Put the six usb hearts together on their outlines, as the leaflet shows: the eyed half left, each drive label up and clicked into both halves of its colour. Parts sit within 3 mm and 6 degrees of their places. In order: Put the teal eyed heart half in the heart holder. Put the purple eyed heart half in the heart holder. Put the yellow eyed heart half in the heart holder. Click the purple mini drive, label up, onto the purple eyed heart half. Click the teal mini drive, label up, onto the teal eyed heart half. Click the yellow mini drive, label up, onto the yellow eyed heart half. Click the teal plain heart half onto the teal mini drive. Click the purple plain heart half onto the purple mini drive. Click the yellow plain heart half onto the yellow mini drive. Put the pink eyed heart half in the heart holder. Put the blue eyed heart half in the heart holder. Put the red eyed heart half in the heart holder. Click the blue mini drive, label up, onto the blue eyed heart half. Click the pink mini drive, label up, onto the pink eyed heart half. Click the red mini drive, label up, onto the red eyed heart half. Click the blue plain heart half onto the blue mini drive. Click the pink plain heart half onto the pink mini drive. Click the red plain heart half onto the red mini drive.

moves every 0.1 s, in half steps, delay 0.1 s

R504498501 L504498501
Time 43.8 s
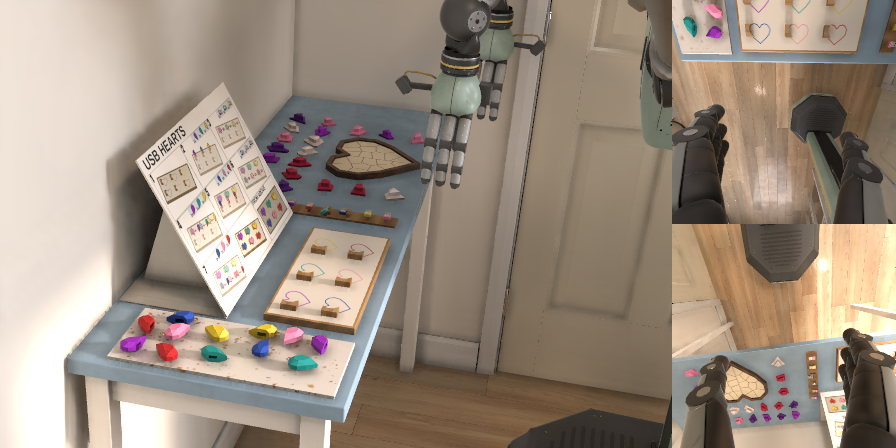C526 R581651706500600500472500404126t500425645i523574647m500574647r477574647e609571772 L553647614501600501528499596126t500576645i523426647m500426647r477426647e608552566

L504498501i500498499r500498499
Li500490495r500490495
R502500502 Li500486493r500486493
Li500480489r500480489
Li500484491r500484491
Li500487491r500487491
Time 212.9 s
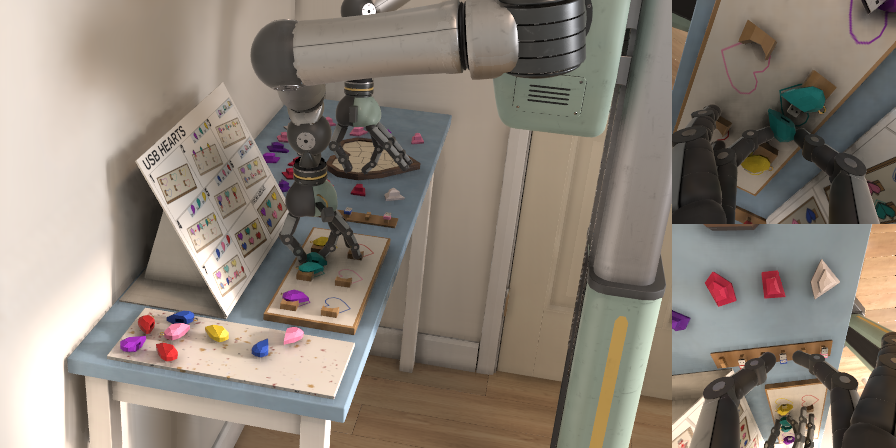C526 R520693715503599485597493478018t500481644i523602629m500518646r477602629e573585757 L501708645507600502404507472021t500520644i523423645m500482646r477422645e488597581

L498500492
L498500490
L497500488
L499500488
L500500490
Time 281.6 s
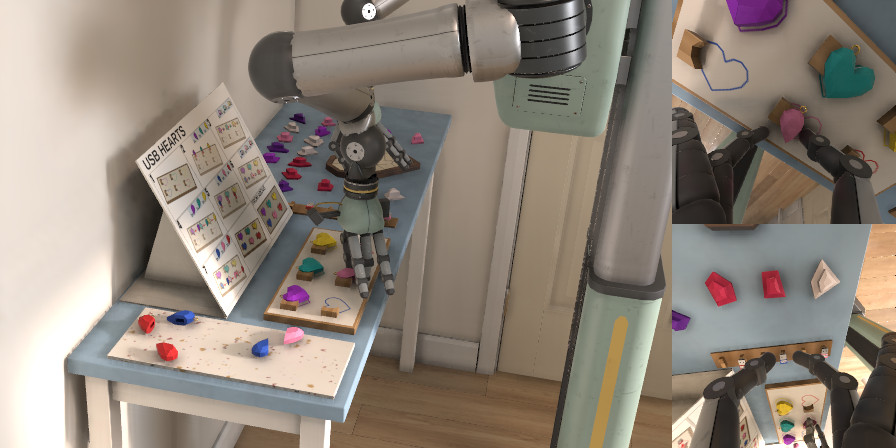C526 R520693715503599485597493478018t500481644i523602629m500518646r477602629e573584757 L520707629502600495468505594033t500526645i523400631m500475647r477399631e488600576

L481468482502490498500
L461468466503482493500t500499500m500501500
L444472451502474491500t500496499i500498498m500507498r500499499
L426482437504468491500t500499500i500497497m500501500
L414490428508462488500t500498500m500504499e498476385
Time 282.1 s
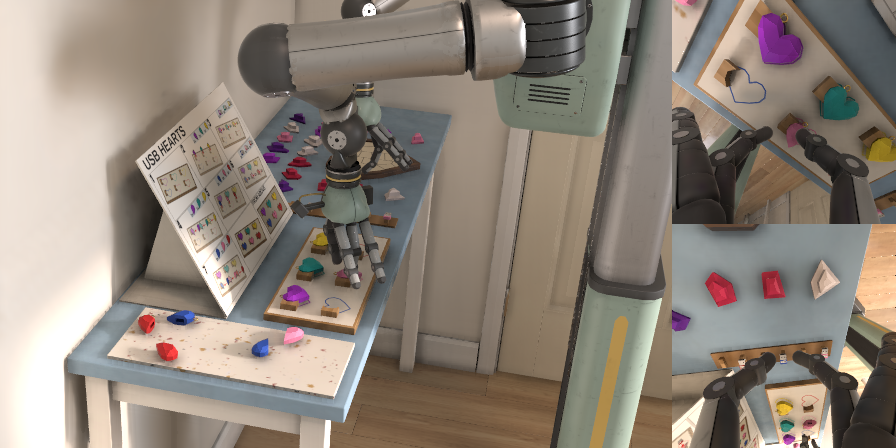C526 R520693715503599485597493478018t500481644i523602629m500518646r477602629e573584757 L512700622506600497456506589025t500523645i523401632m500480647r477399631e485594563

L406492423509460488500t500494498i500499499m500508497r500501500e508480383
L406492421509458488500t500500501i500496496m500499500r500497497
L408494421510458490500i500496496m500497501
L409494425510458491500t500502501i500496496r500496496
L407496433510458491500r500496496
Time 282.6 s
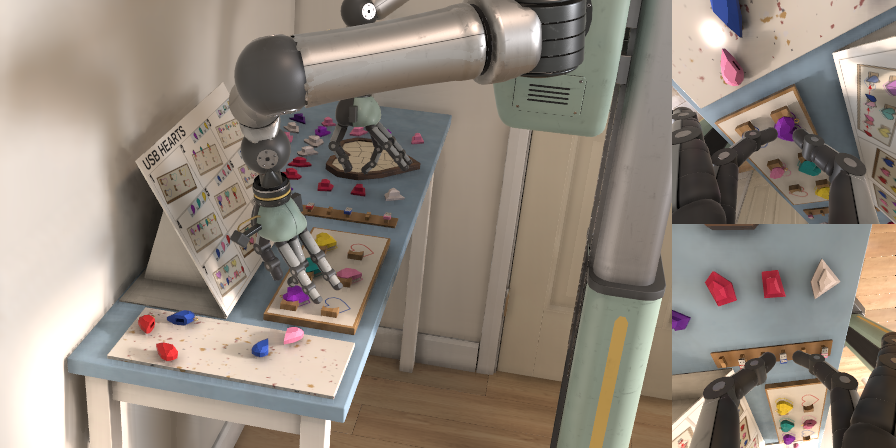C526 R520693714503599485597493478018t500481644i523602629m500518646r477602629e573584757 L487698602516598509426506567019t500520645i523402633m500484646r477401632e488589532

L404500448510460491500
L405504473511460493500
L406508495511462495500i500493494
L420514510512468497500
R502498500 L439516518508474498500i500496496
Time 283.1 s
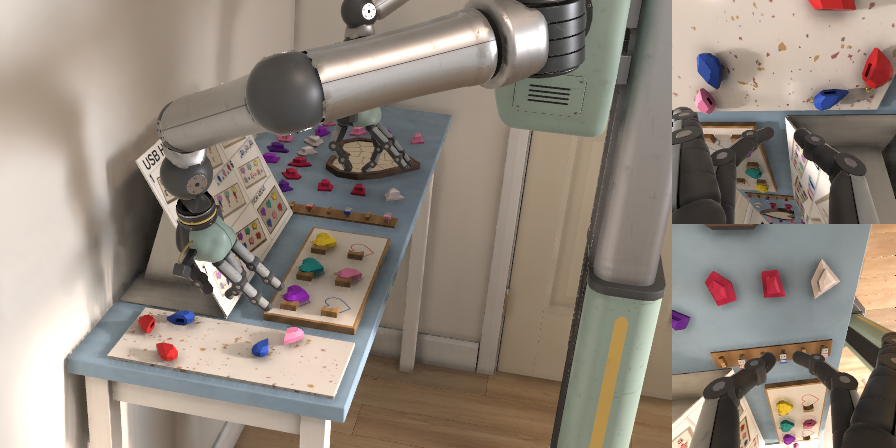C526 R520693714503599485597493478018t500481644i523602629m500518646r477602629e573584757 L460698592517595525407507535022t500521645i523402633m500481646r477401632e491592524

L462512515504484499500
L482508510502492502500
L495504503i500496497
Li500496496
hold
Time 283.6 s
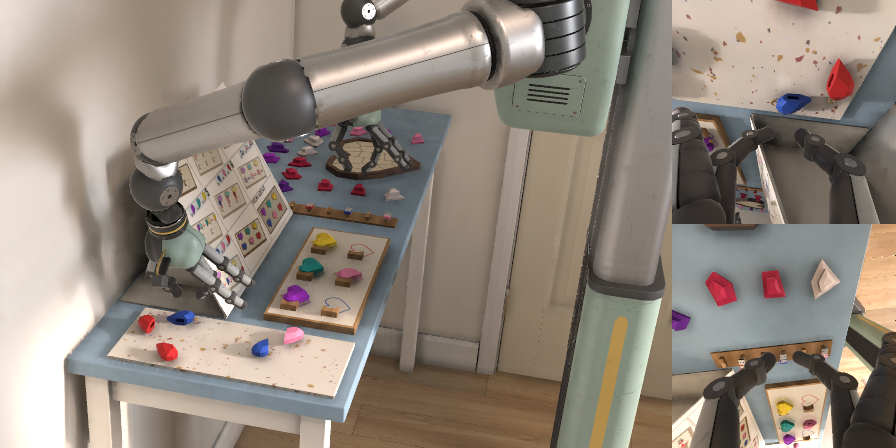C526 R520693715503599485597493478018t500481644i523602629m500518646r477602629e573584757 L450702596514594532403507522022t500521645i523401632m500481646r477401632e490596529

Li500497497
Li500498498
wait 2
L502506498
L502516498i500498498
L502526498
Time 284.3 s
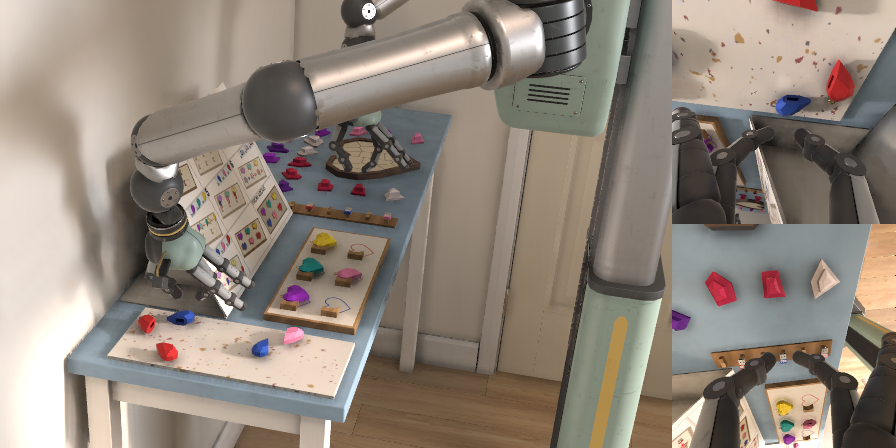C526 R520693715503599485597493478018t500481644i523602629m500518646r477602629e573584757 L450703595514594532403507523022t500521645i523401633m500481646r477401632e490596529

L502530498
L502524498
L502514498t500498500i500495495m500501500r500496497
L501504496t500495500m500505500
L503500493
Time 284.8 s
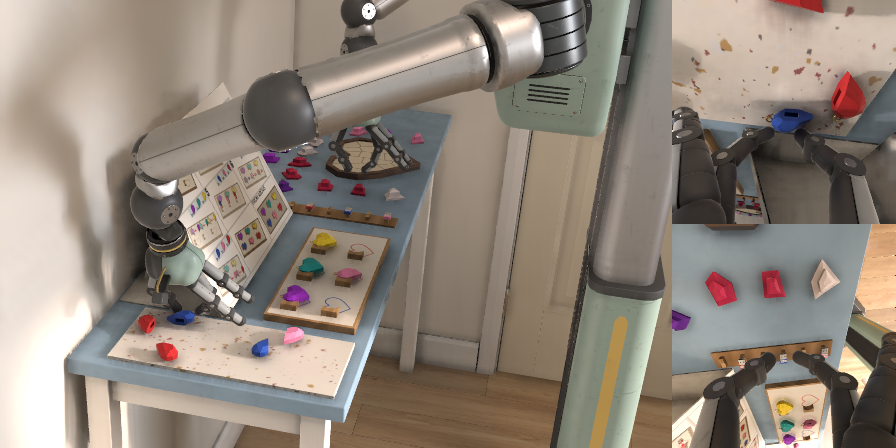C526 R520693715503599485597493478018t500481644i523602629m500518646r477602629e573584757 L450709595514594532403507523021t500520645i523403634m500481646r477400631e490600532

L499498488t500495500m500505500
L498498484t500497499m500504499
L497498480t500494498i500498498m500508497r500503502
L497498478t500499500i500495496m500501500r500500499
L497498478t500497499i500496497m500504499r500501501
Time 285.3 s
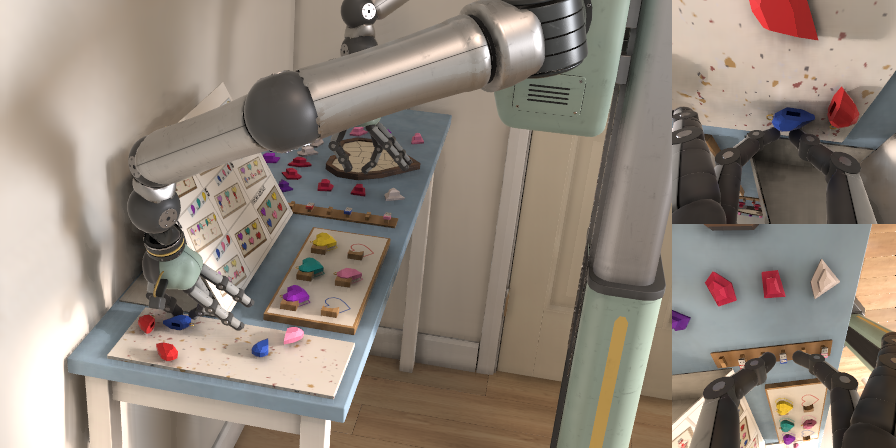C526 R520693715503599485597493478018t500481644i523602629m500518646r477602629e573584757 L449709592514594532403507523007t500514644i523403634m500490645r477399631e490599530

L497498480t500501501i500495495m500497502r500498498
L497498480t500499500i500497497m500502500r500499500
L497498480t500496499i500502501m500505498r500505504
L498498482t500497499i500506505m500504498r500506505
L499498486m500501499r500506505
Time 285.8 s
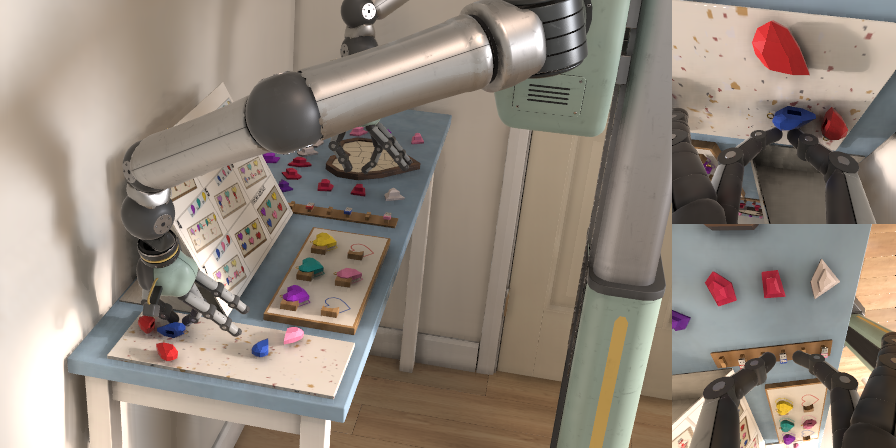C526 R520693715503599485597493478018t500481644i523602629m500518646r477602629e573584757 L448709586514594532403507523002t500512644i523400631m500492645r477400631e491599528

Lt500501500i500505504r500506505
Li500505503m500497501
Lt500502501i500502501r500502501
Lt500503501i500492493m500495502r500492493
hold
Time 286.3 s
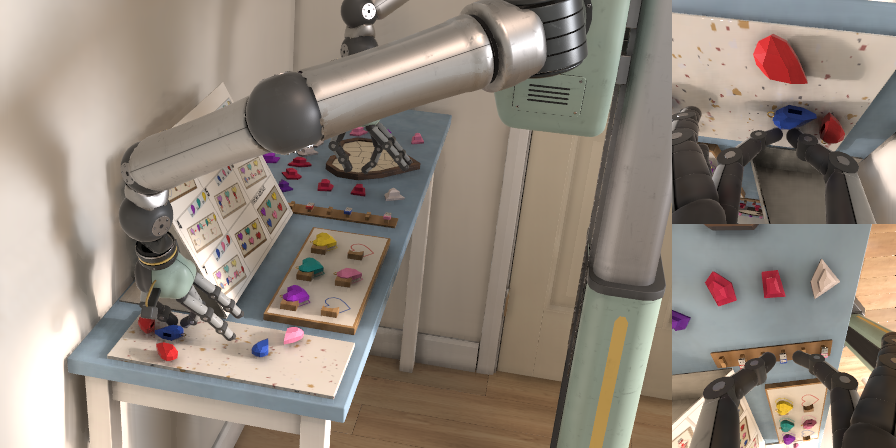C526 R520693715503599485597493478018t500481644i523602629m500518646r477602629e573584757 L448709585514594532403507523004t500512644i523407636m500491645r477407637e491599528

L505496503t500502501
L505496505i500496497
Li500499500
hold
Li500500501
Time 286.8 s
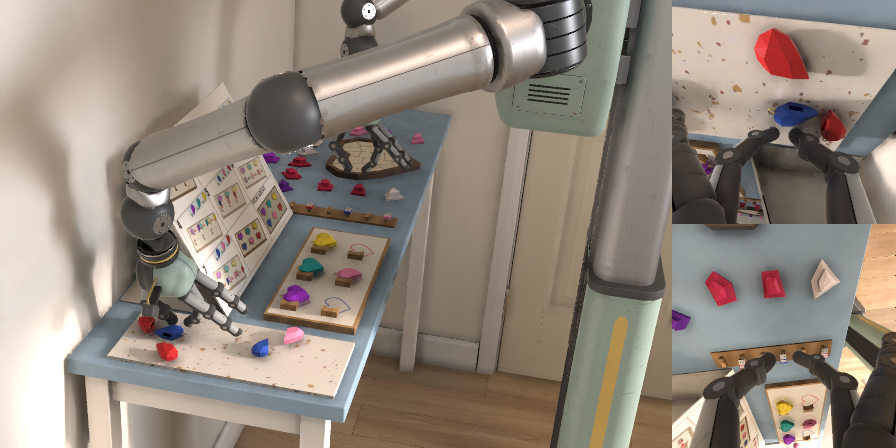C526 R520693714503599485597493478018t500481644i523602629m500518646r477602629e573584757 L448709586514594531403507522010t500515645i523397629m500487646r477398629e491599528

L502492500
L502486498t500501500m500499500
L502478498498506500500t500504500i500499499m500496500
L501472496494516501500t500508500m500492500
L499472496489532505500t500511500m500489500
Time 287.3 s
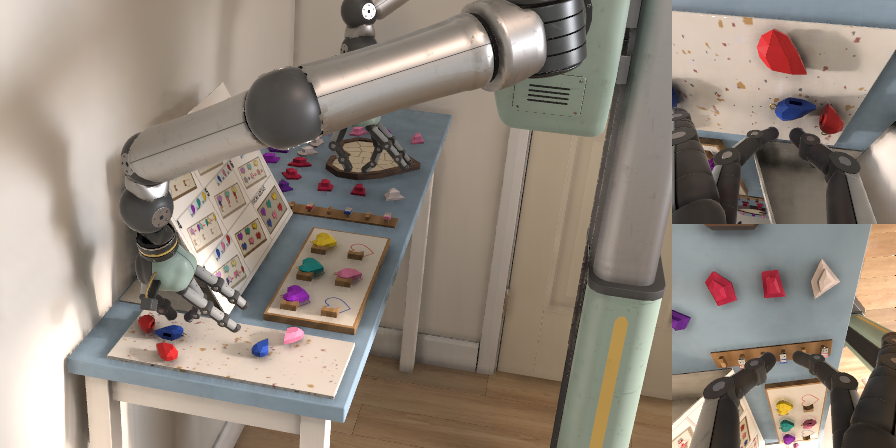C526 R520693714503599485597493478018t500481644i523602629m500518646r477602629e573584757 L448706586515594530404507526013t500516645i523399630m500485646r477398629e491597527

L497476495481546508500
L496484491478560513500
L497492486477570518500
L497498486478566519500
L499500488484556518500
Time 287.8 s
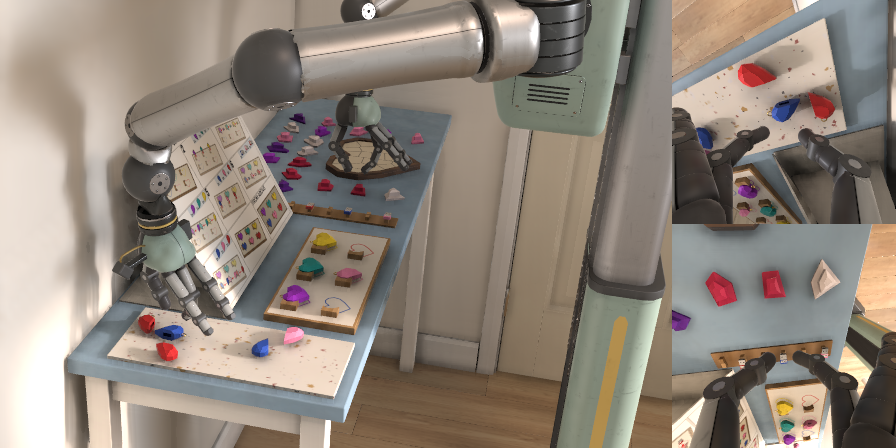C526 R520693715503599485597493478018t500481644i523602629m500518646r477602629e573584757 L447702583512599505429505570033t500526645i523399630m500476646r477398629e486589537

L500502490489542513500
L501502494494526510500
L502500498497512505500
hold
hold
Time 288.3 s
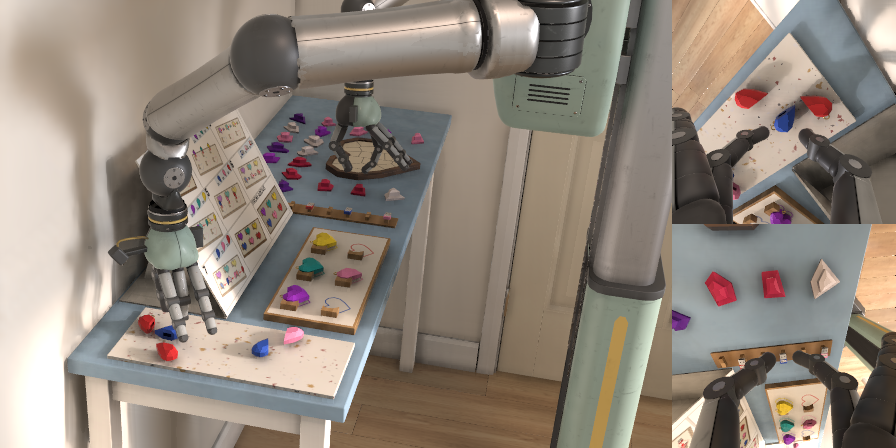C526 R520693715503599485597493478018t500481644i523602629m500518646r477602629e573584757 L446702581503600495451506587033t500526645i523399630m500475646r477398629e485585540

hold
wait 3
L502508498500502502500
L501518496500504502500
L503528495502504500500
L503532497t500498500m500501500
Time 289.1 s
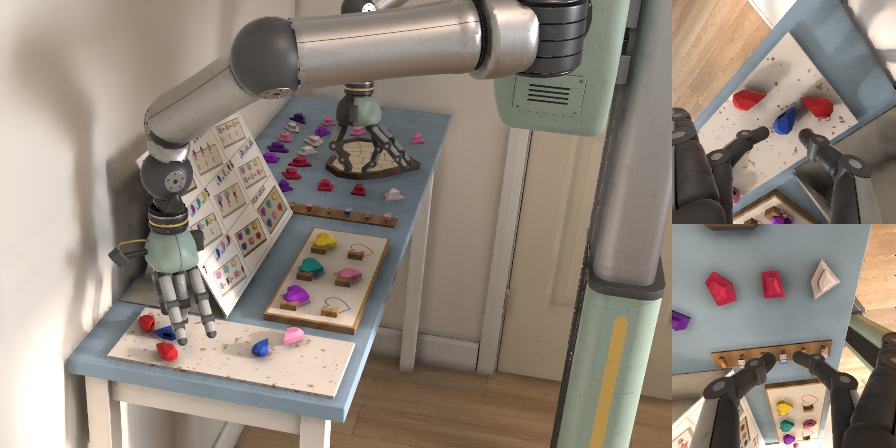C526 R520693715503599485597493478018t500481644i523602629m500518646r477602629e573584757 L446704581502600495452505587033t500526645i523399630m500475646r477398629e485586540

L502524498500502500500t500495500m500505500
L502512498
L502504500t500495500m500505500
Lt500495500m500505500
Lt500495500m500500501
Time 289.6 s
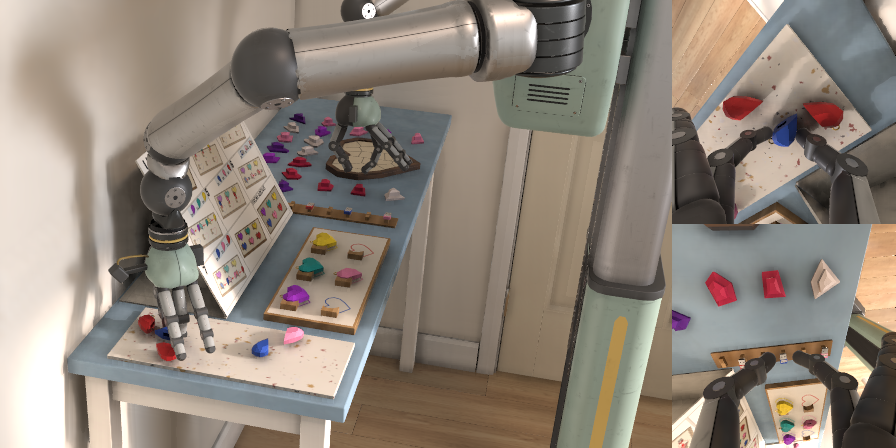C526 R520693715503599485597493478018t500481644i523602629m500518646r477602629e573584757 L446710581503600495453505588025t500522645i523399630m500480647r477398629e485590542

Lt500497499i500499499m500504499
L502500498t500494498i500501501m500511496r500503503
Lt500491496i500505504m500518493r500506505
Lt500490496i500507506
Lt500489496i500507506m500517494r500506505
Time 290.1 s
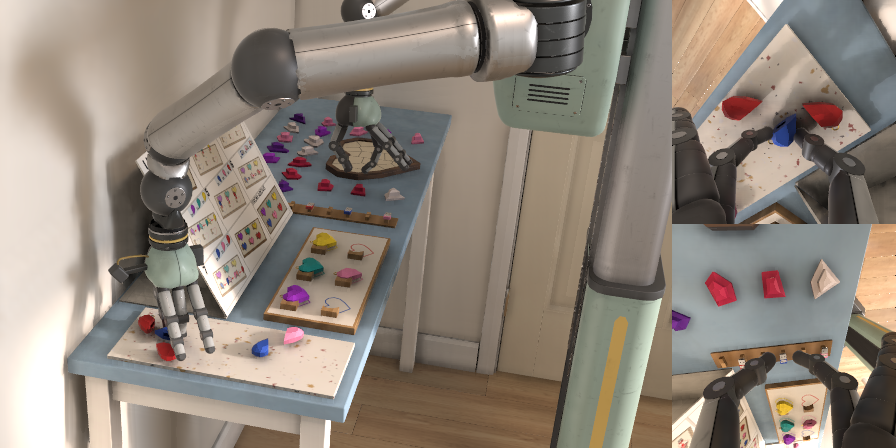C526 R520693715503599485597493478018t500481644i523602629m500518646r477602629e573584757 L446710581503600496453505588021t500520645i523400632m500481646r477400631e485590542

Li500506505r500506505
Li500506504r500507505
L502496500r500507505
L502490500r500507504
L502482498i500504502r500507504
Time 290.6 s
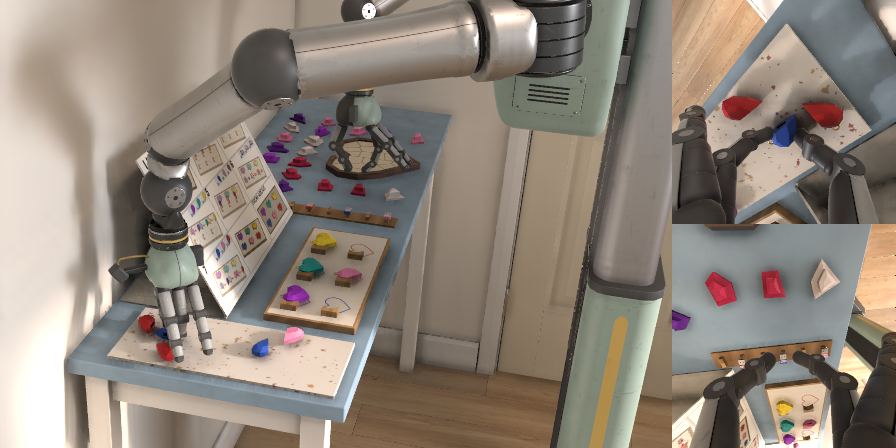C526 R520693715503599485597493478018t500481644i523602629m500518646r477602629e573584757 L446710581503600496453505588021t500520645i523410639m500481646r477409639e485590542

L506470499500496500500i500505503
L511460502500488500500i500505503r500506503
L522458505500472500500i500505503
L535464510500454500500
L551476515500432500500i500502501r500504502e505496478
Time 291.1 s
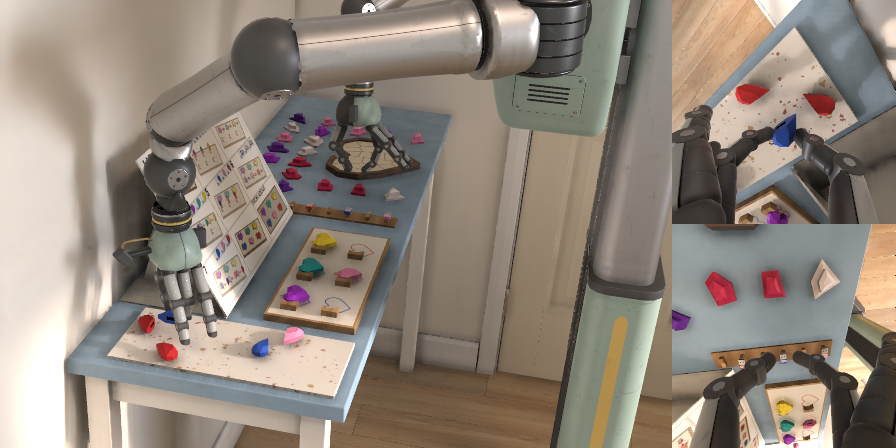C526 R520693715503599485597493478018t500481644i523602629m500518646r477602629e573584757 L448702582503600496444505583021t500520645i523416643m500481646r477418643e486585538

L562486519500416498500
L567490522500408498500
L569494523500404498500
L571494525500402498500i500501500
L571494523500402498500
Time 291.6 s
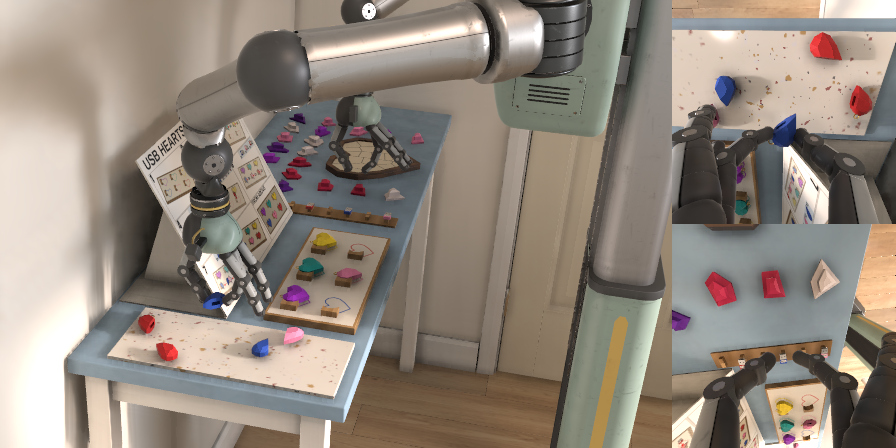C526 R520693715503599485597493478018t500481644i523602629m500518646r477602629e573584757 L464698587506600499402506519021t500520645i523418644m500481646r477422645e488588530

L569496523502404500500e512522479
L571498523502402500500i500503501e512524481
L571500523502404498500e512528483
L571504523502404498500e510530491
L569506523502402500500e509530496
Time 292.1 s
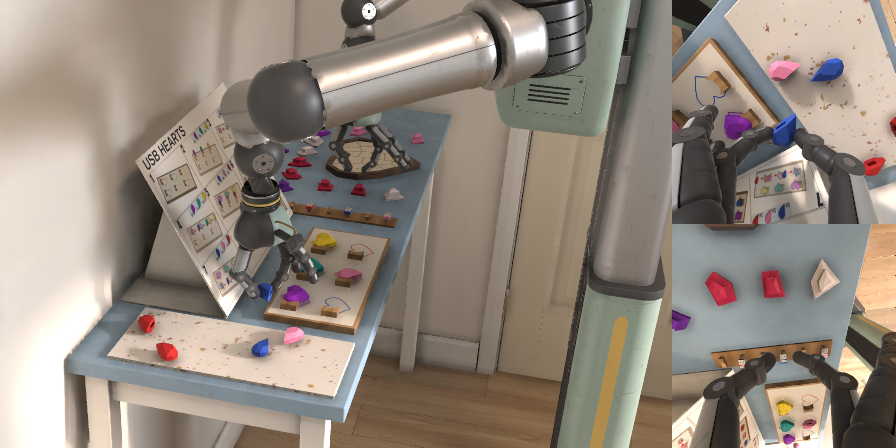C526 R520693715503599485597493478018t500481644i523602629m500518646r477602629e573584757 L483697594505600505426507434021t500520645i523421645m500481646r477422645e492595524

L569506525502402500500
L571504523502404500500
L569504523502406500500
L567510524502412502500e497528530
L558514520502422502500e489512542
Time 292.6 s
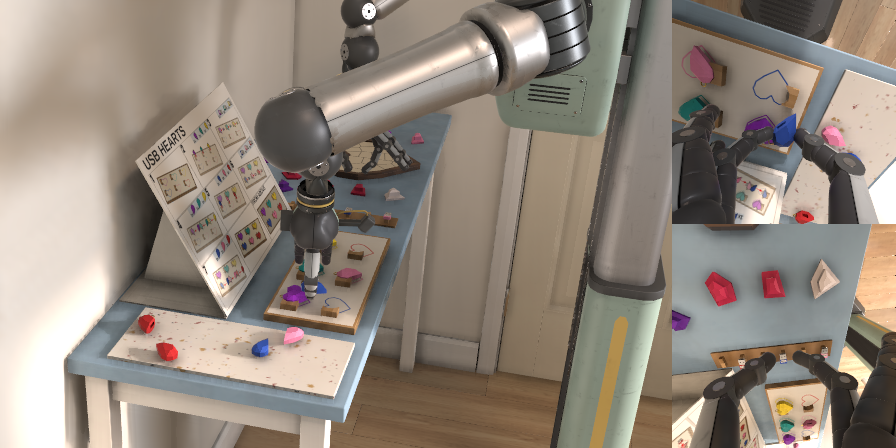C526 R520693715503599485597493478018t500481644i523602629m500518646r477602629e573584757 L502698601499600509508509401021t500520645i523422645m500481646r477422645e494604525

L544518514502440500500e492512535
L529520510502460500500
L517518502500478500500
L506514499
L502508498
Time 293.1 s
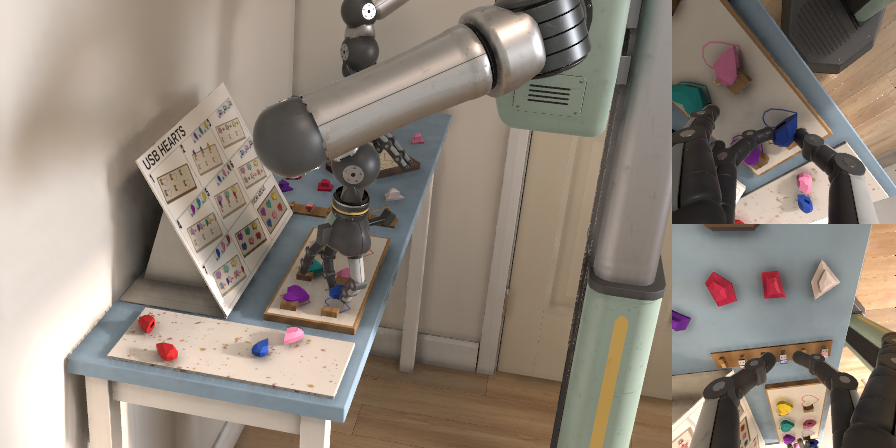C526 R520693715503599485597493478018t500481644i523602629m500518646r477602629e573584757 L513703605495600508554510416021t500520645i523422645m500481646r477422645e493609533

hold
hold
L502498498
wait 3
L500508498500496500500
L500516498500492500500
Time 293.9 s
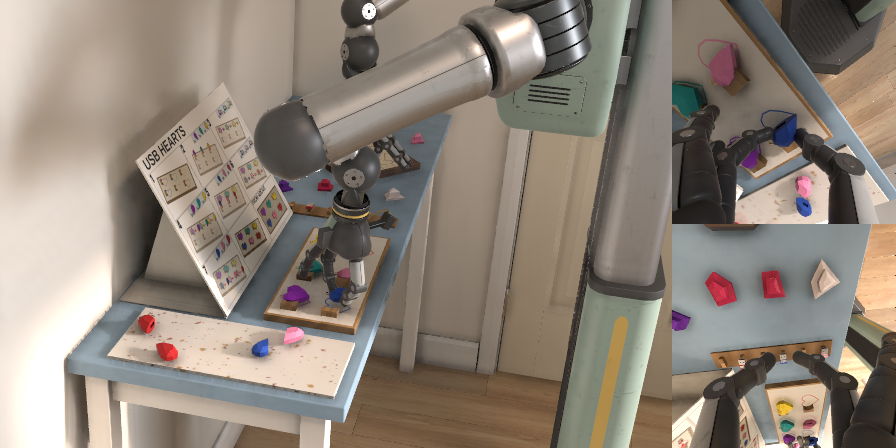C526 R520693715503599485597493478018t500481644i523602629m500518646r477602629e573584757 L512704605495600508554510416021t500520645i523422645m500481646r477422645e493610533

L499516496
L497510497t500492498m500513496
L500506498t500497499m500504499
Lt500501500m500499500
hold
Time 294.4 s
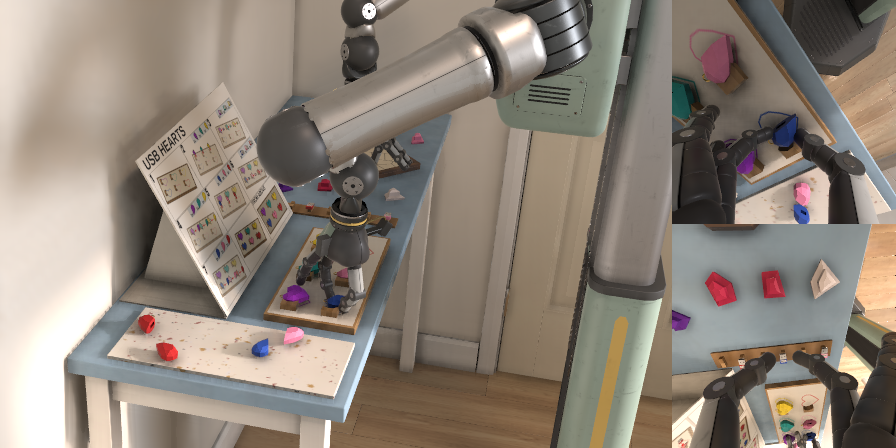C526 R520693715503599485597493478018t500481644i523602629m500518646r477602629e573584757 L512708605495600508557509418022t500520645i523422645m500480647r477422645e494612533

Lt500502500
L502500498m500500499
Lt500504500m500498499
Lt500506500m500496499
Lt500506500
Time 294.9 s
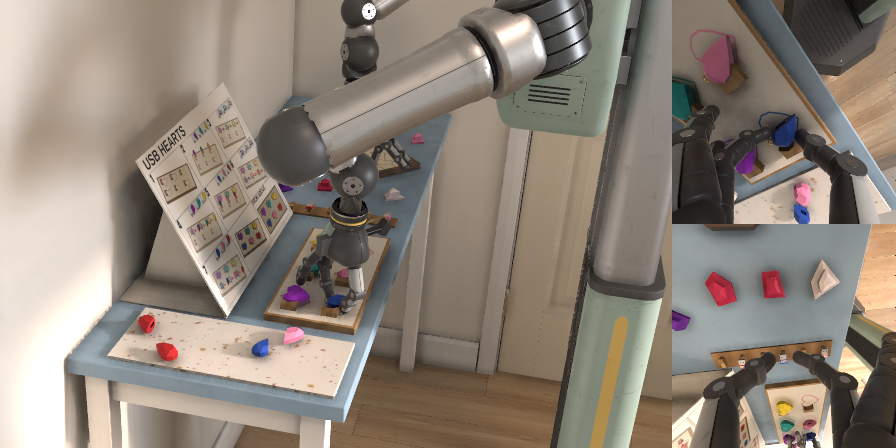C526 R520693715503599485597493478018t500481644i523602629m500518646r477602629e573584757 L512708605495600508557509418026t500522644i523422645m500478646r477422645e494612533

Lt500506501m500498501
Lt500505501m500500501
hold
Lm500501500
L502500498500504502500
L501498496500510502500
L507500496502518500500
L516500496502524500500
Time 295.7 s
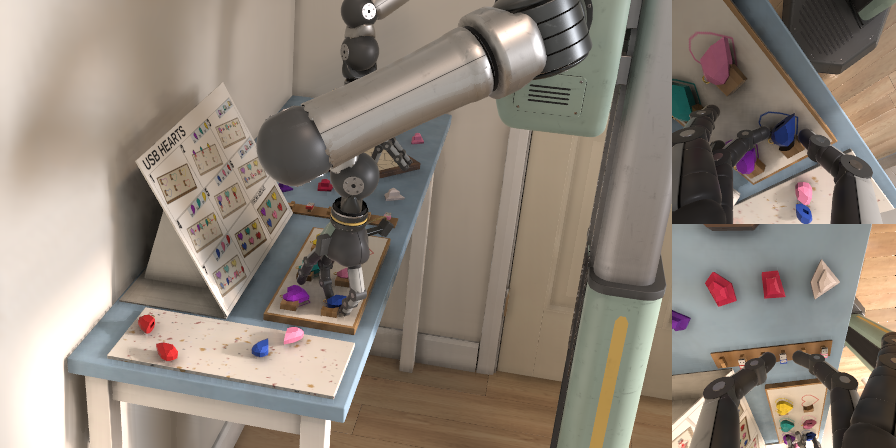C526 R520693715503599485597493478018t500481644i523602629m500518646r477602629e573584757 L512707605494600508554510416033t500527645i523422645m500476647r477422645e494611533

L519500496500526500500
L517500494500524500500t500501501
L512500491500518500500
L506500488500510500500
L497500488500506500500t500501501
